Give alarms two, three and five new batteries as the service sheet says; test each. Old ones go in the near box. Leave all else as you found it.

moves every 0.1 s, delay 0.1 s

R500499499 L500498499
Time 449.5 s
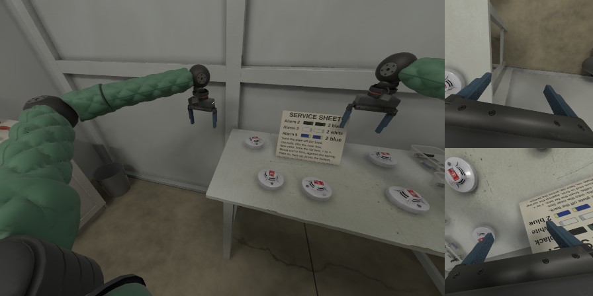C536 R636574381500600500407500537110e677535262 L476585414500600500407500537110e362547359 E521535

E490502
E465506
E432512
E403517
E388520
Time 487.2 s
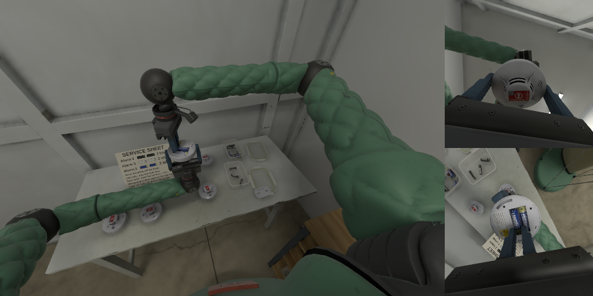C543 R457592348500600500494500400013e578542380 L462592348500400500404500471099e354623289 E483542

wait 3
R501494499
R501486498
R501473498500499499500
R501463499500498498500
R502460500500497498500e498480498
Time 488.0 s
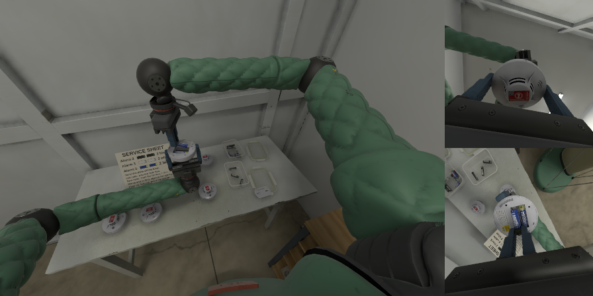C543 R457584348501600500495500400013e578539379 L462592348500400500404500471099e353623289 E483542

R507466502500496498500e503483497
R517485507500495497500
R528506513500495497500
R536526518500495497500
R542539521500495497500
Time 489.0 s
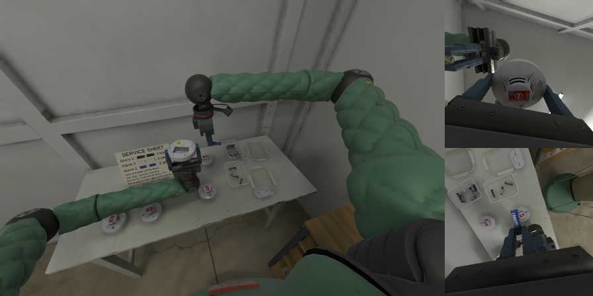C543 R489602365510599501513500401013e607547372 L462592348500400500404500471099e353623289 E483542

R538548519501496496500
R533549517501496497500
R530552515501495497500
R526553513501495497500e512521492
R521555511501495497500e509521494
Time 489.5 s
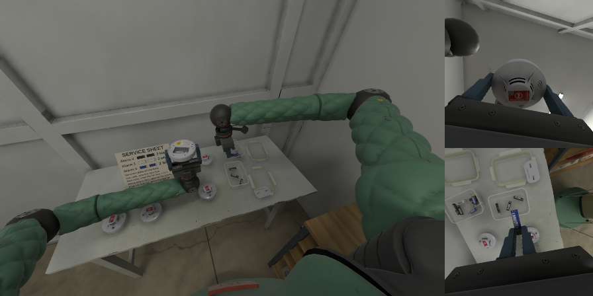C543 R508630375516599503522500402013e623559364 L462592349500400500404500471099e353624289 E483542

R517557508502496497500e504524496
R514559506502496498500e498524498
R509559504501497499500
R505557502501498499500
R502552500
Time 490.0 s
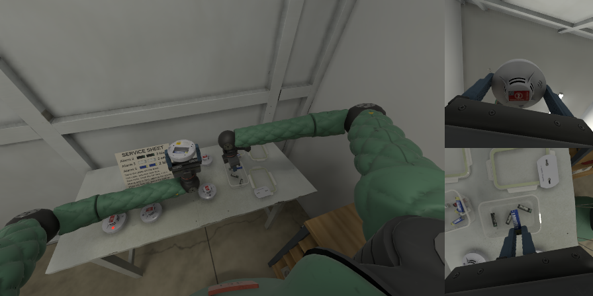C543 R516662379519598506528500404013e625571361 L462592349500400500404500471099e353624289 E483542

R500546499
R499535498e489516503
R499529498
R499519499
R500514498
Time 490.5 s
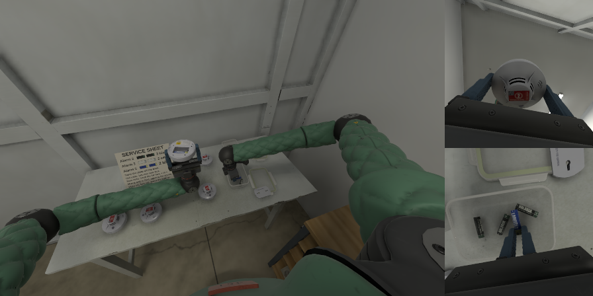C543 R516684379520598506529500404013e622581362 L462592348500400500404500471099e353624289 E483542

R500506499
hold
R499498499
hold
hold
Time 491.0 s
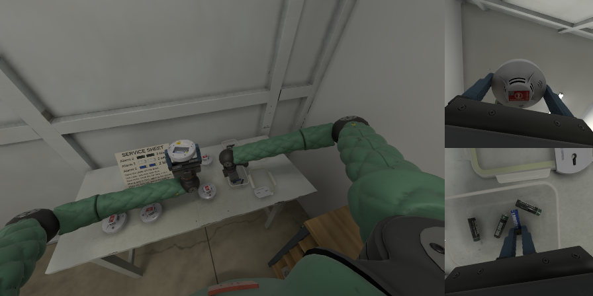C543 R516687379520598506529501404013e621584362 L462592349500400500404500471099e353624289 E483542

hold
hold
R499498500
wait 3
R499499498500500500513
hold
R500498499
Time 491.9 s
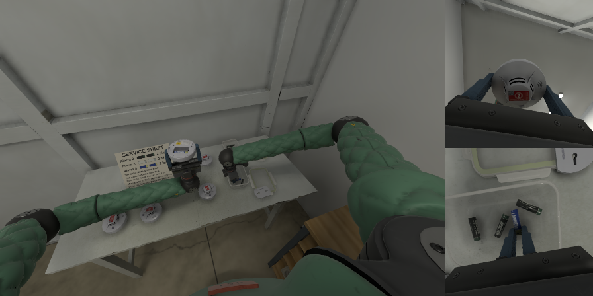C543 R516687379520598506529500404019e621584362 L462592349500400500404500471099e353624289 E483542

hold
R500496499
R499491499
R499482499
R500471499
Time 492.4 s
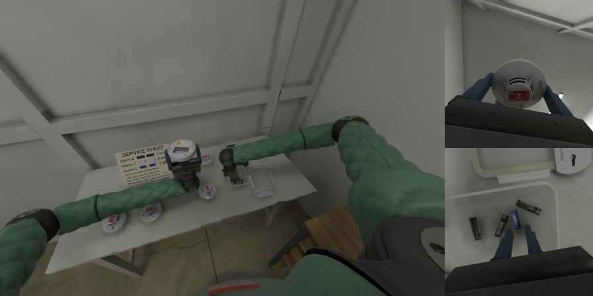C543 R516686379520598506529501404026e621583362 L462592349500400500404500471099e353624289 E483542

R499457498
R499444498500501501500e507475501
R498436498499503501500e507472501
R497431498499504502500e506473500
R495432496499505502500e506475500
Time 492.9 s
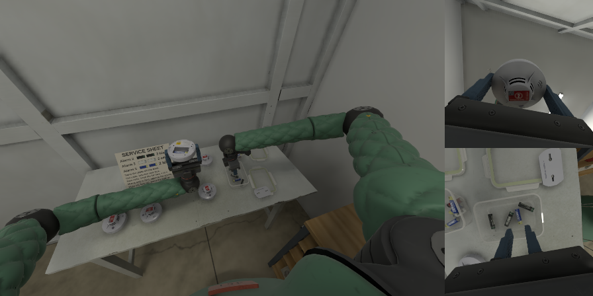C543 R516662379518598506527501404026e626572361 L462592348500400500404500471099e353624289 E483542

R494434496499505503500e504476500
R492436495499505503500e502477501
R490438494499505502500e496478504
R488439492499505502500e494479505 Le502500502
R485441491499505503500e492479505 Le503498502
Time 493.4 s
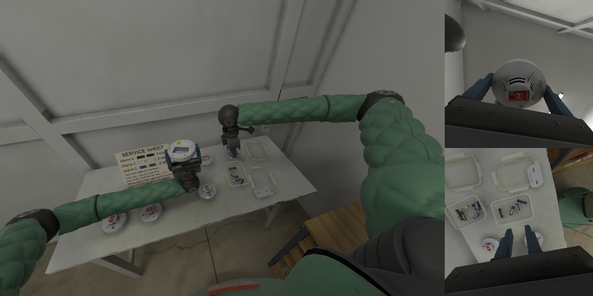C543 R512626377514599503518501402026e629557360 L462591349500400500404500471099e353623289 E483542

R482441490499505503500
R480447487499505503500
R476450485500505503500
R470453482500505503500e472481514
R463460478499505502500e466480517
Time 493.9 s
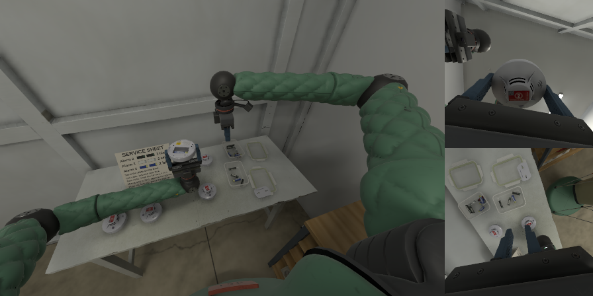C543 R503597372508600502509501400026e624547364 L462592349500400500404500471099e353623289 E483542

R454466473499505503500e455483520
R449473470500504503500e450485520
R445477468500505503500
R447479468500505503500
R455483472500504503500
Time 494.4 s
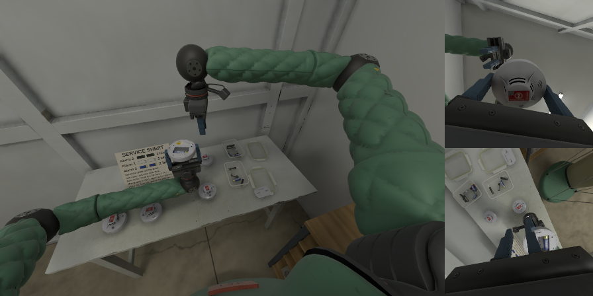C543 R478580358503600501500501400026e600535373 L462592349500400500404500471099e353623289 E483542

R466490478500503502500
R478498486500502502500
R489502493
R497501497e497504502
Re500502501
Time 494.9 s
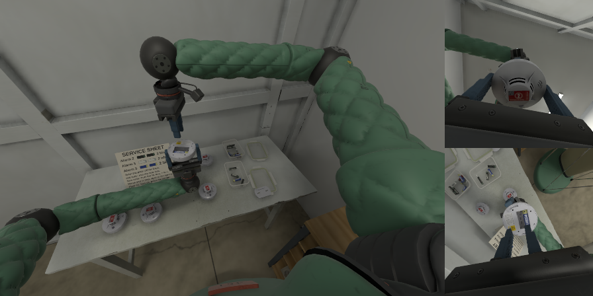C543 R462576349500600501494501400026e584533378 L462592348500400500404500471099e354623290 E483542

hold
hold
hold
hold
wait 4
R501499498
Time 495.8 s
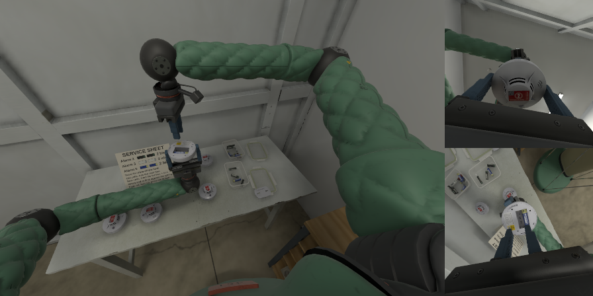C543 R462577349500600501495501400026e584533378 L462592348500400500404500471099e354624289 E483542

hold
hold
hold
R499505499501501496500
R498511499503501490500
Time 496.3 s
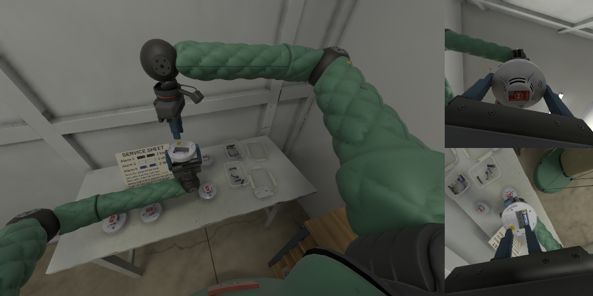C543 R462578349500600501494501400026e584533378 L462592348500400500404500471099e354624289 E483542

R496515499504501486500e468493504
R495517498505501484500e464483502
R496519498505501485500e466475499
R497517498504501489500e472484499
R500513498502500494500
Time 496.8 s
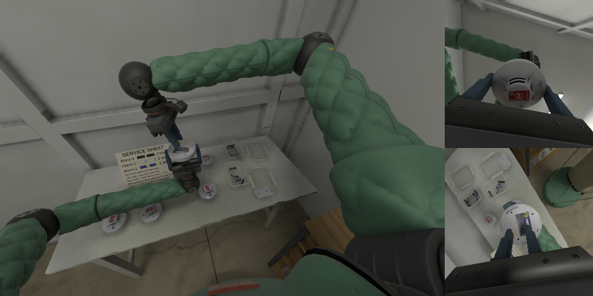C543 R461587349525596508494510401026e569524378 L462592348500400500404500471099e354623289 E483542

R502510499
R502508500500500499500
R501505500
R499503499
hold
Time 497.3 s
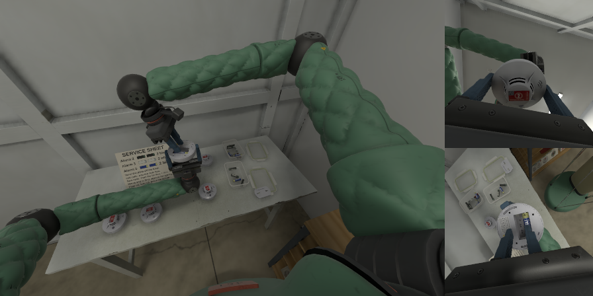C543 R460592349530595508494511401026e564524378 L462593348500400500404500471099e354624289 E483542

R498501499
R497501499
R496501499
R496501499
R496500499
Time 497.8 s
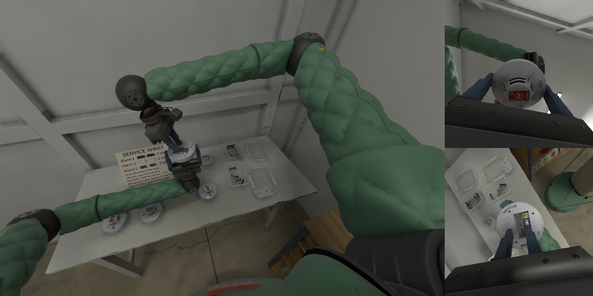C543 R459592349530595508494511401026e563524379 L462593348499400500404501471099e354624289 E483542

R497500499
R498498499
R501496499
R502492499e502492498
R503489498500500502500e506488497
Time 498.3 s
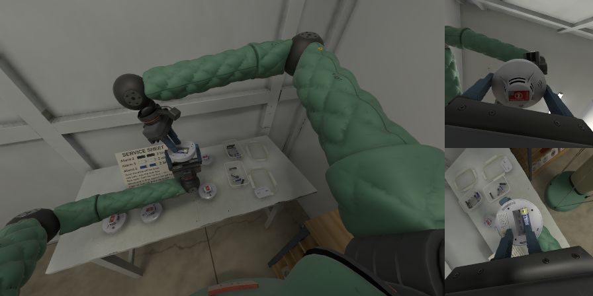C543 R458591349530595508494511401026e562524379 L462592348500400500404500471099e354624289 E483542

R506487491496500507500e520499499
R511489486493500513500e536511500
R517492487494499517500
R521495490496499518500
R517503495498500513500
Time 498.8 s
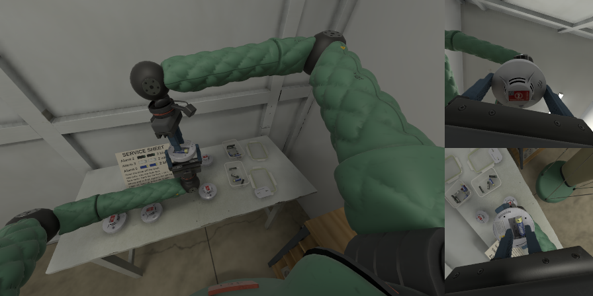C543 R464586344510599501494502400026e576523377 L462592348500400500404500471099e354623290 E483542

R511510498499500508500
R504514499
R500514498500500501500
R499508498
hold
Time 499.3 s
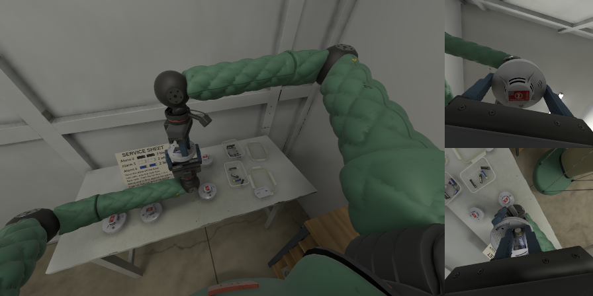C543 R467592343499600500494500400026e588531376 L462592349500400500404500471099e353623289 E483542

hold
R501499498500500500474
hold
R500500499
hold
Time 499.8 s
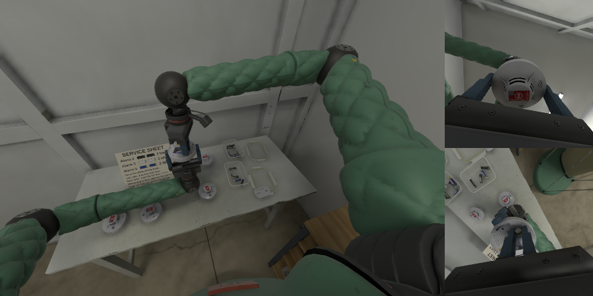C543 R467592343499600501494500400013e588531376 L462592348501400500404499471099e353623289 E483542

hold
hold
R500493498
R500486498
R500473499500499501500
R500464499500498501500e504484496
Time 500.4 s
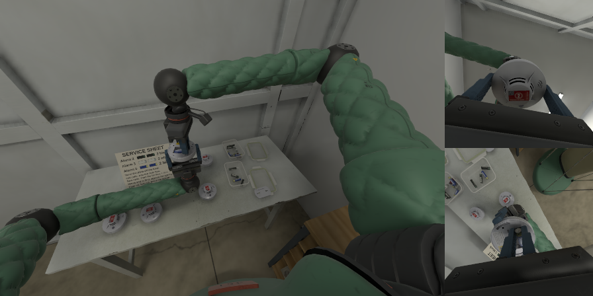C543 R467590343499600500494500400013e588530376 L462592348500400500404500471099e353623289 E483542

R501461500500498502500
R503466502500497502500
R510486508500496503500
R518508516500496503500
R525529523500497503500
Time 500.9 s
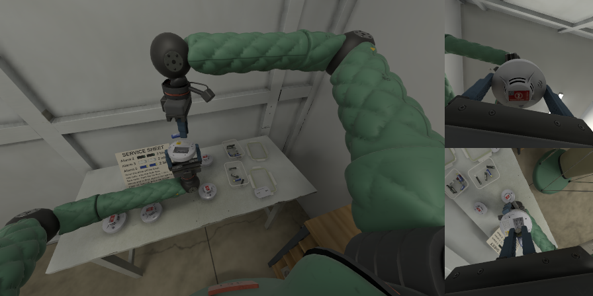C543 R469575346496600500499500400013e594524374 L462592349500400500404500471099e354623290 E483542

R529542526500497503500e538534492
R531549527500496503500
R530549526500496503500
R530552527500497502500
R529552527501497502500e533531485
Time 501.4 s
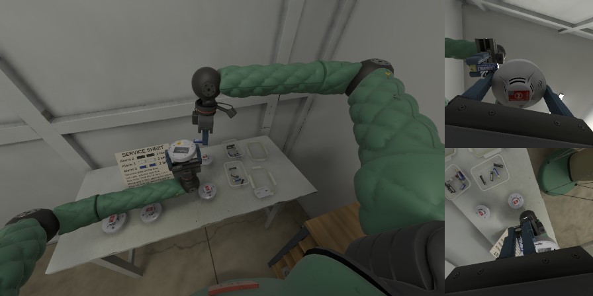C543 R484597359490599499506499400013e615541368 L462592349501400501404499471099e353623289 E483542

R529551527501496503500e531528484 Le502500502
R531551528500496503500e530528483
R531550528500497503500e526525483
R530552527500497502500
R530551528500496502500
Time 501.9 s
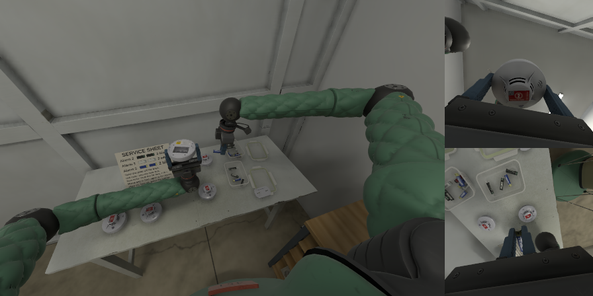C543 R501625375485599497513499401013e633555358 L462592349500400500404500471099e353623290 E483542

R530552528500496503500
R530551528500497503500e512518489
R529550526500498502500
R523551521501498501500
R517552515501499501500
